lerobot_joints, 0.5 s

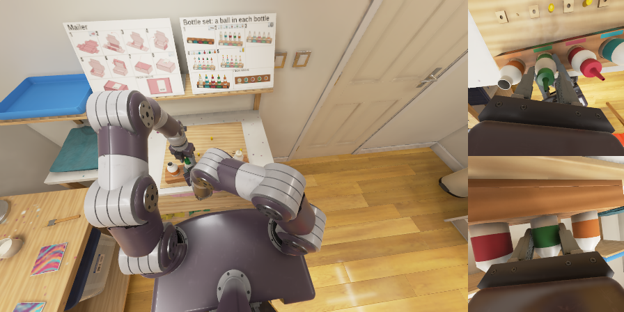R joints -55 36 57 75 35 -52 -8, 437 165 84, 81 35 -47, -40 92 -1, 49. L joints -4 26 21 103 0 30 165, 437 165 148, 0 0 -100, -32 -95 0, 45. Torso joints 791. Base. Camera 12 -7 804, 54 -7 -84, -13 -99 0
{"right_j1.pos": -54.7, "right_j2.pos": 36.1, "right_j3.pos": 57.1, "right_j4.pos": 75.4, "right_j5.pos": 35.5, "right_j6.pos": -52.3, "right_j7.pos": -7.8, "right_grip.pos": 52, "left_j1.pos": -3.7, "left_j2.pos": 26.3, "left_j3.pos": 21.0, "left_j4.pos": 102.7, "left_j5.pos": 0.4, "left_j6.pos": 30.0, "left_j7.pos": 164.7, "left_grip.pos": 47, "t1.pos": 791.2, "forward.pos": 0.0, "left.pos": 0.0, "turn_left.pos": 0.0}

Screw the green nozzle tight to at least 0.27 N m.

{"right_j1.pos": -54.7, "right_j2.pos": 36.1, "right_j3.pos": 57.1, "right_j4.pos": 75.4, "right_j5.pos": 35.5, "right_j6.pos": -52.3, "right_j7.pos": -7.8, "right_grip.pos": 43, "left_j1.pos": -3.6, "left_j2.pos": 26.3, "left_j3.pos": 21.0, "left_j4.pos": 102.7, "left_j5.pos": 0.6, "left_j6.pos": 30.1, "left_j7.pos": 164.6, "left_grip.pos": 23, "t1.pos": 791.2, "forward.pos": -0.1, "left.pos": -0.1, "turn_left.pos": 0.0}
